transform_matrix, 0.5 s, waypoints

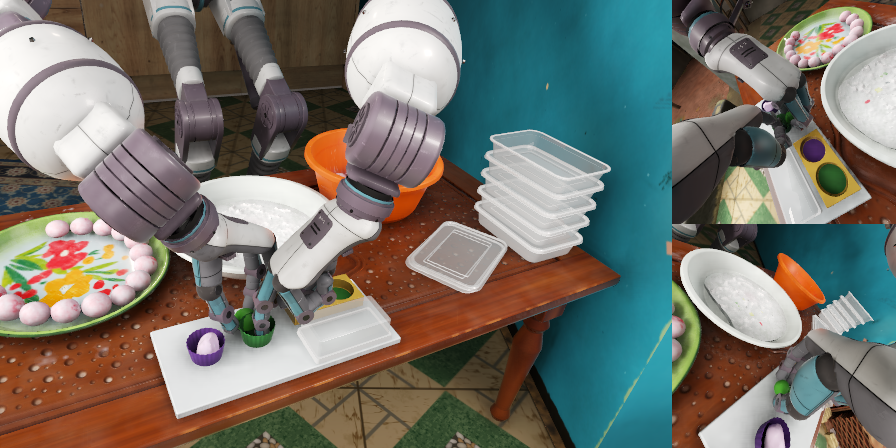R 790 -241 33, 15 6 -99, -38 93 0, 24, tips 21 35 153, 33 79 155, 9 80 155. L 849 -155 48, 1 27 -96, 5 96 27, 0, tips 44 -96 117, 41 -137 149, 7 -50 81. Camera 1280 -424 504, -71 46 -53, 49 87 9
right matrix: -0.915 -0.376 0.147 0.790 -0.372 0.926 0.060 -0.241 -0.158 0.000 -0.987 0.033; gripper: 0.024; thumb: 0.021 0.035 0.153; index: 0.033 0.079 0.155; middle: 0.009 0.080 0.155
left matrix: -0.999 0.053 0.008 0.849 0.053 0.961 0.270 -0.155 0.007 0.270 -0.963 0.048; gripper: 0.000; thumb: 0.044 -0.096 0.117; index: 0.041 -0.137 0.149; middle: 0.007 -0.050 0.081

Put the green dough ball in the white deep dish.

right matrix: -0.915 -0.376 0.147 0.789 -0.372 0.926 0.059 -0.241 -0.158 0.000 -0.987 0.034; gripper: 0.019; thumb: 0.021 0.038 0.152; index: 0.033 0.078 0.154; middle: 0.009 0.078 0.154
left matrix: -0.999 0.053 0.008 0.849 0.053 0.961 0.272 -0.155 0.006 0.272 -0.962 0.048; thumb: 0.045 -0.096 0.117; index: 0.040 -0.136 0.149
